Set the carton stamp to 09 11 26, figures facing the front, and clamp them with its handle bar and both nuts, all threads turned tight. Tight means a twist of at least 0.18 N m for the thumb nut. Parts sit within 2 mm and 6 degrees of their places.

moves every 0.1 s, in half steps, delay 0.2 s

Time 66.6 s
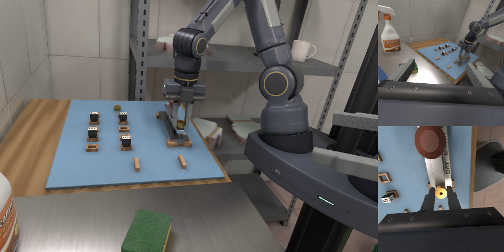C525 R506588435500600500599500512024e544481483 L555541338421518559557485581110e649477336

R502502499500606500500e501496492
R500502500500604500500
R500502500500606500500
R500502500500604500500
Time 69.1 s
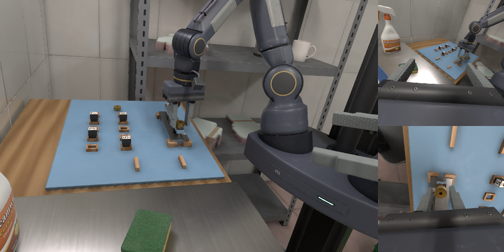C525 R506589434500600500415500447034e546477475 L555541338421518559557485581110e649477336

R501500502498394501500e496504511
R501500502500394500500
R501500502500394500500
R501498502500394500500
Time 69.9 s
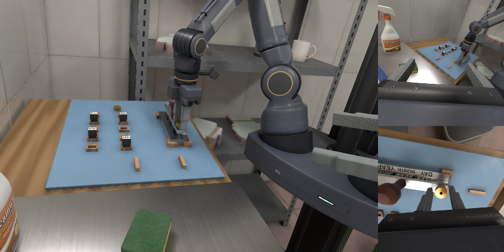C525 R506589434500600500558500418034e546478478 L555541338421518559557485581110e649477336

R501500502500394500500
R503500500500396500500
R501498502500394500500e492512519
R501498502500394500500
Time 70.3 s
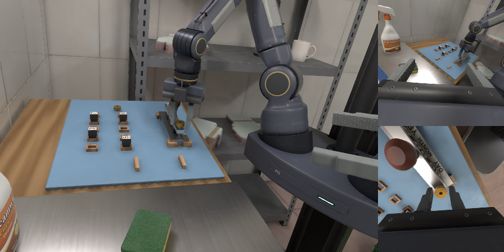C525 R506589434500600500599500485034e545480480 L555541338421518559557485581110e649477336

R501500502500394500500
R503498500500392500500
R500498500498394501500e491518524
R501500502500396500500
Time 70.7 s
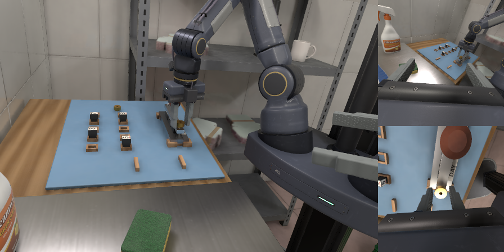C525 R506589434500600500579500561034e543482484 L555541338421518559557485581110e649477336

R501500502501392502500
R503498500500394500500e484528532
R503498500500394500500
R501498502498402501500
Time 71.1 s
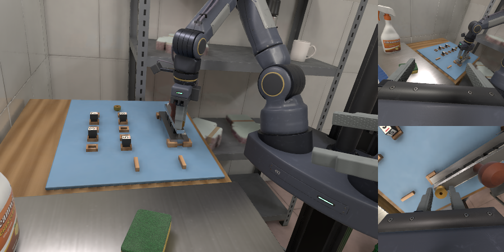C525 R506589434500600500511500599034e540487490 L555541338421518559557485581110e649477336

R501500502500440500500
hold
hold
R503498500498500501486
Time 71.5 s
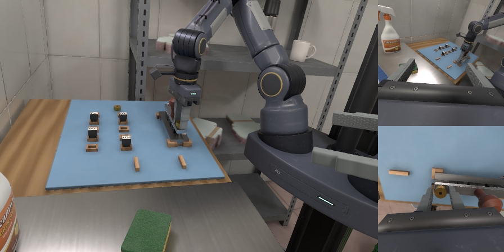C525 R506589434500600500455500590034e537493496 L555541338421518559557485581110e649477336

hold
R503498500500500500500
hold
hold
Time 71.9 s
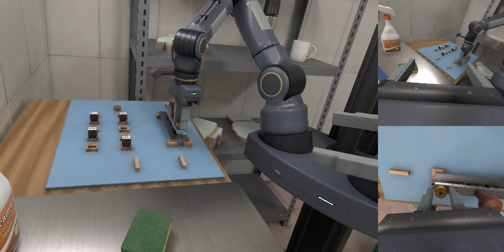C525 R506589434500600500455500589034e538493496 L555541338421518559557485581110e649477336

hold
hold
R501498502500500500495
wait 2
R501500502500546500500
R501500502500590500500e513472475
R503500500500604500500
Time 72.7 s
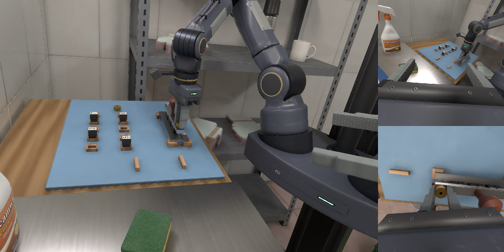C525 R506589434500600500455500589024e537493496 L555541338421518559557485581110e649477336

R503500500500608500500
R503500500500606500500
R503500500500606500500e512480476
R501500502500608500500
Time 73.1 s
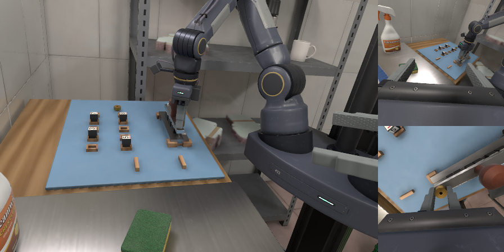C525 R506589434500600500526500596024e541486489 L555541338421518559557485581110e649477336

R501500502500608500500
R501500502500606500500
R503500500500606500500
R503500500500606500500e504494489
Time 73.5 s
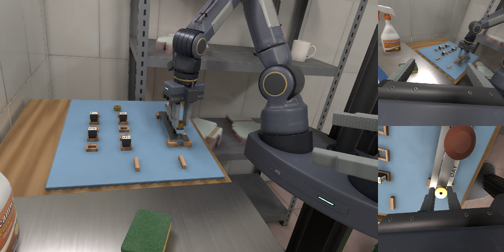C525 R506589434500600500588500548024e543482484 L555541338421518559557485581110e649477336

R503500500500606500500
R503500500500606500500
R503500500500604500500
R503500500500606500500
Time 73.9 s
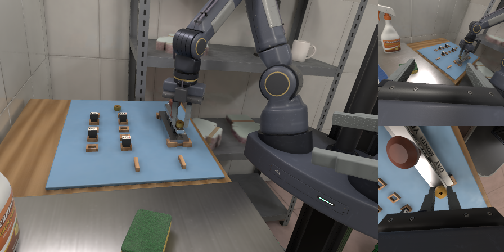C525 R506589434500600500595500469024e545480480 L555541338421518559557485581110e649477336

R503500500500608500500
R503500500500608500500
R503500500500606500500e500498497
R503500500500608500500
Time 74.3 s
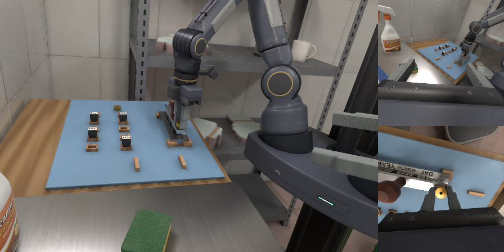C525 R506589434500600500544500410024e546478478 L555541338421518559557485581110e649477336

R503500500500608500500
R503500500500606500500
R503500500500606500500
R503500500500606500500
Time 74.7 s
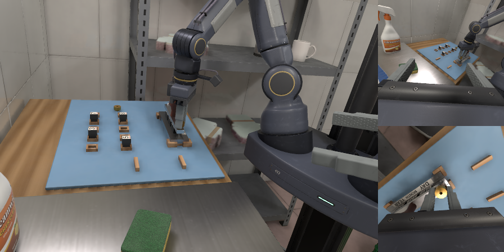C525 R506589434500600500466500406024e546478476 L555541338421518559557485581110e649477336

R503500500500606500500
R503500500500608500500e500500500
R503500500500598500510
R501500502500560500500
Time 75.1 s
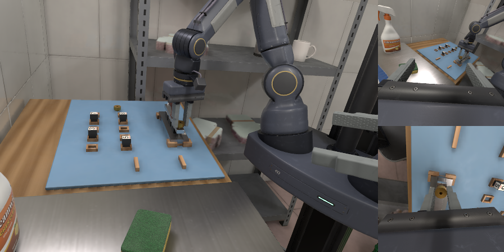C525 R506589434500600500408500460024e547477475 L555541338421518559557485581110e649477336

hold
R501500502500504500500
hold
hold
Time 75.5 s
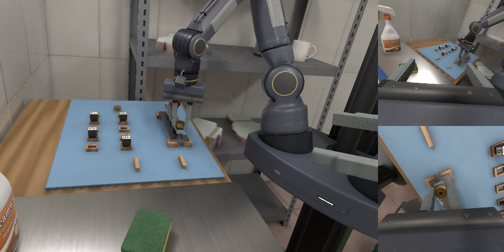C525 R506589434500600500400500506031e547477475 L555541338421518559557485581110e649477336

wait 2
R503498500500456500500
R503498500498410501500
R501498502498394501500
R501498502500394500500
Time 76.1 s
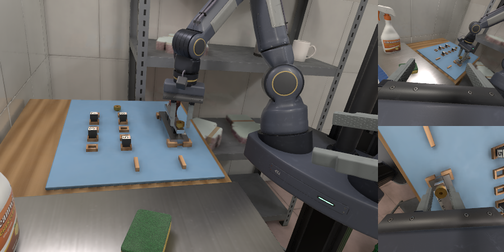C525 R506589434500600500400500493034e547477475 L555541338421518559557485581110e649477336

R501500502500394500500e493506510
R502500499500394500500
R501498502500394500500
R501498502500394500500
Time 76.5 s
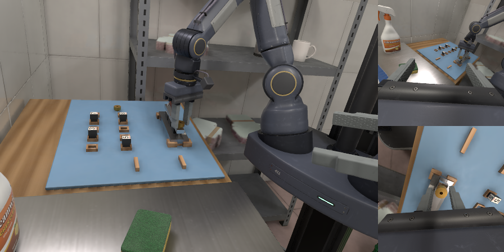C525 R506589434500600500435500424034e547478476 L555541338421518559557485581110e649477336

R503498500500394500500
R503500500500394500500
R501500502500394500500e494506512
R501498502500392500500
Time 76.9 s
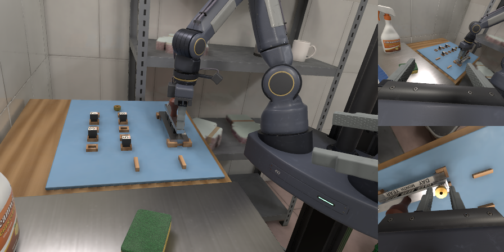C525 R506589434500600500511500401034e546478477 L555541338421518559557485581110e649477336

R501498502498392501500
R502498499498392501500e495508514
R503500500501394502500
R501500502501394502500
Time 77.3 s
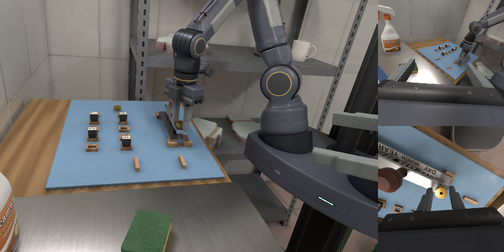C525 R506589434500600500579500439034e545479479 L555541338421518559557485581110e649477336

R501498502500392500500
R501498502500394500500e492512519
R501498502500394500500
R503500500500394500500
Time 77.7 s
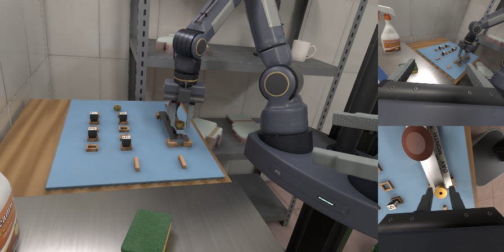C525 R506589434500600500599500515034e544481482 L555541338421518559557485581110e649477336

R502500499500394500500
R503500500500396500500e486522528
R501498502500394500500
R501498502500394500500
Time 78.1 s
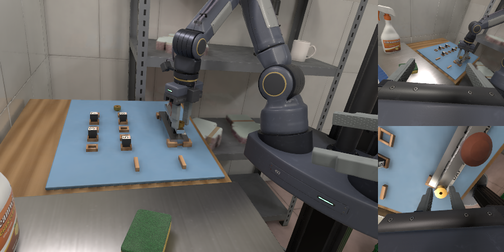C525 R506589434500600500558500581034e542484486 L555541338421518559557485581110e649477336

R501498502498392501500
R501500502498400501500e484534535
R503500500500440500500
R503498500500478500500
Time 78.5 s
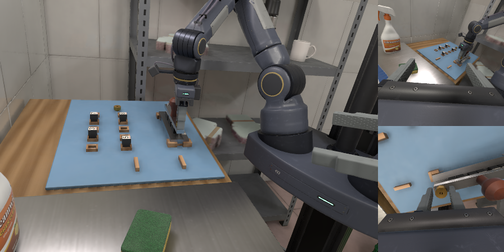C525 R506589434500600500481500598034e539490493 L555541338421518559557485581110e649477336

hold
R503498500500500500486
hold
hold
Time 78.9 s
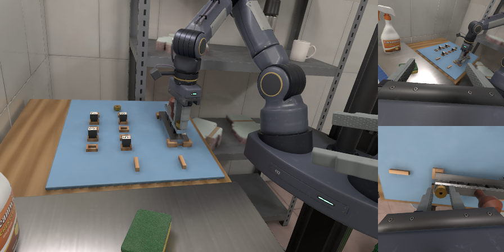C525 R506589434500600500455500589034e537493496 L555541338421518559557485581110e649477336

hold
hold
hold
hold
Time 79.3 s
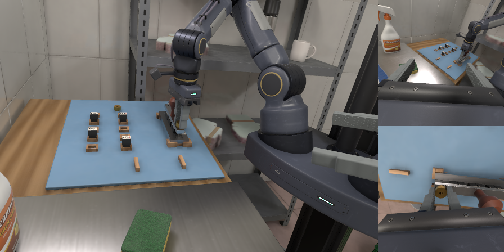C525 R506589434500600500455500589024e537493496 L555541338421518559557485581110e649477336

R501500502500500500495
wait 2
R501500502500546500500
R501500502500590500500
R501500502500608500500
R501500502500610500500e516472468
R501500502500608500500
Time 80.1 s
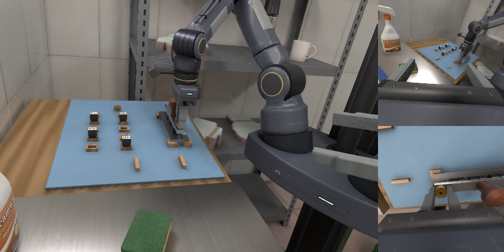C525 R506589434500600500485500599024e539490493 L555541338421518559557485581110e649477336

R501500502500604500500
R501500502500608500500
R501500502500608500500e507488482
R501500502500608500500
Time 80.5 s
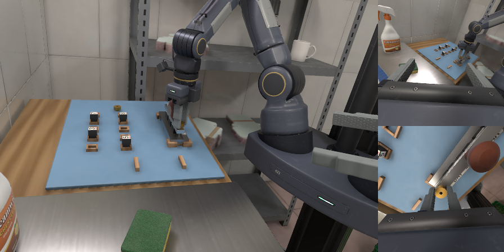C525 R506589434500600500562500579024e542484486 L555541338421518559557485581110e649477336

R501500502500606500500
R501500502500608500500
R501500502500608500500
R501500502500606500500
